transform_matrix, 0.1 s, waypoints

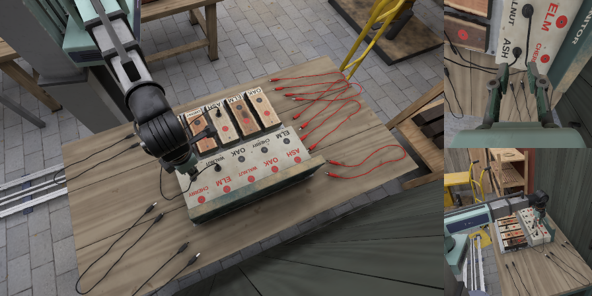R 305 -588 1002, 7 4 -100, 53 -85 0, 30. Base. Camera 373 -808 1606, 5 41 -91, 99 -13 -1
matrix: 0.846 0.529 0.072 0.305 0.527 -0.849 0.044 -0.588 0.084 0.001 -0.996 1.002; gripper: 0.030
base: 0.000 0.000 0.000

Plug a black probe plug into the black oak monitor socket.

matrix: 0.824 0.517 0.231 0.241 0.499 -0.856 0.136 -0.615 0.268 0.003 -0.963 0.987
